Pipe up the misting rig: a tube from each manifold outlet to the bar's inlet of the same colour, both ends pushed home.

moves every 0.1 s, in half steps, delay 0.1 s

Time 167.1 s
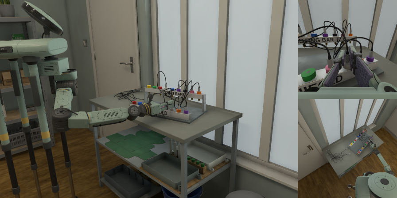C516 R526607591587498550550498413011e389602527

R504532499498500510500
R502516500499500506500
R500506500500500502500
R500498502500500500500
hold
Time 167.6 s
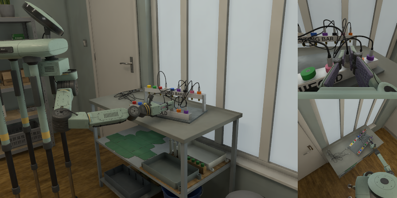C516 R526608591587498550550498413011e389603527

R500496502
hold
hold
R500496502502500499513
hold
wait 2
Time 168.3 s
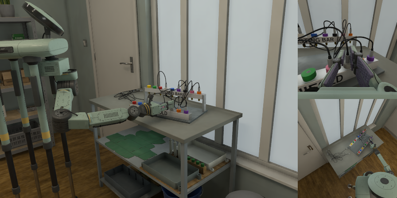C516 R526607592587497550550499413021e389603527

hold
hold
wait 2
R484486490500500502500
R469468484497502505500
R466436498489514518500
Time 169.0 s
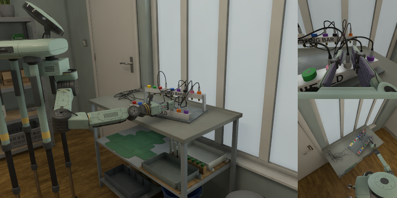C516 R524605590587499550550499413024e386599526

R472416522484526533500e494452490
R471406542481532543500e530430497
R470408556481532545500
R467414566473530545500e585354523
R463424575460526544500e597326551
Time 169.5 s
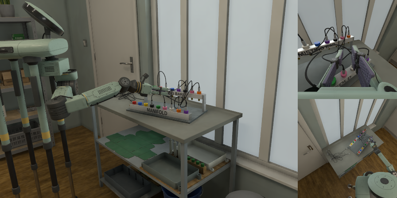C516 R517586597591529529531499405024e390583525

R459444583452516546500e591316576
R455458592448508551500e603346600
R449478599449498557500e621410610
R447494600454490561500e632464615
R444504602462480563500e615476617
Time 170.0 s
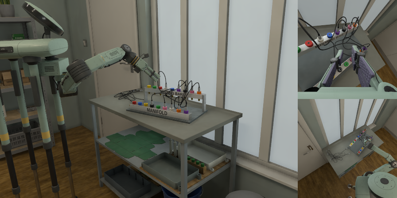C516 R505572620570571497526470408024e417545545

R442504603470472563500e589472617
R438504602481462559500
R436504600490456557500
R434504599497448553500
R432506599505442547500e542514570
